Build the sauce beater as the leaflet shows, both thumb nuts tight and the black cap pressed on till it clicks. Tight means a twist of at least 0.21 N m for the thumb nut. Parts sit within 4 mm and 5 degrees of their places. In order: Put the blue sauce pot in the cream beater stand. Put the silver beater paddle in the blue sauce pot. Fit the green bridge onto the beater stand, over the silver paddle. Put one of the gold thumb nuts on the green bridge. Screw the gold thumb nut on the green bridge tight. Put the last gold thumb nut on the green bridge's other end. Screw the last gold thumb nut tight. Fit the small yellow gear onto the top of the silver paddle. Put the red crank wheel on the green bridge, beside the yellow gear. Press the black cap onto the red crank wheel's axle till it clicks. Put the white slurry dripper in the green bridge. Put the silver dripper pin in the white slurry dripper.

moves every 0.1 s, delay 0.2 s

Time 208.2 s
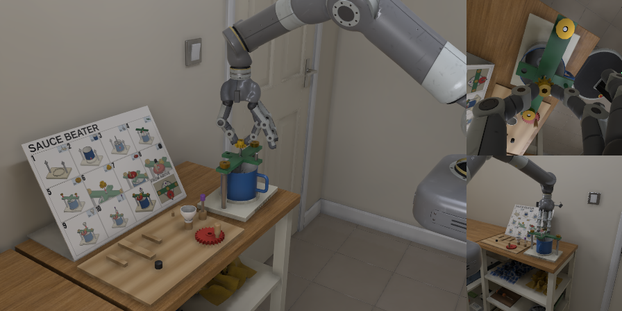C522 R509616569504600499599496484016t500480676i530595676m500519678r470595676e564514496

hold
R500502500500499499500
R500504501500498498500
R500505501
R500506500
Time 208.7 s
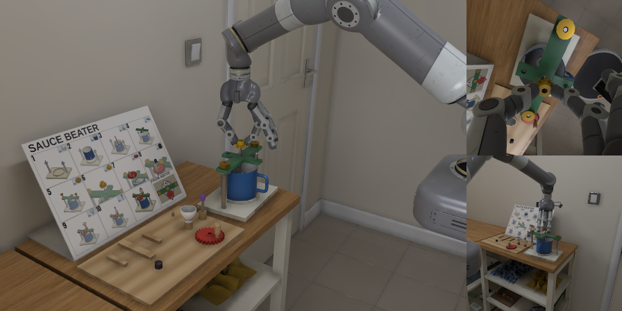C522 R509617569505600500599495485016t500480676i530595676m500519678r470595676e563515496

R501508500
R500509500
R500509500
R500508500
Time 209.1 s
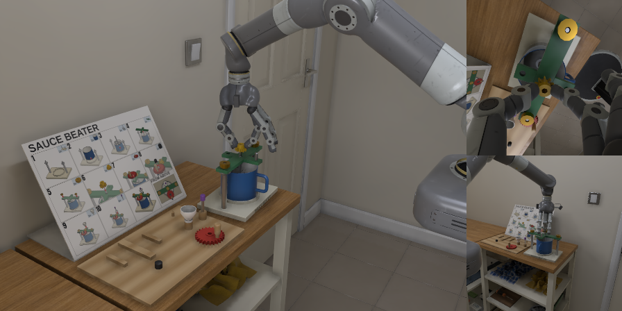C522 R509620569506600500599494485016t500480676i530595676m500519678r470595676e562517496

R500506500
R500505500
R500503500
hold
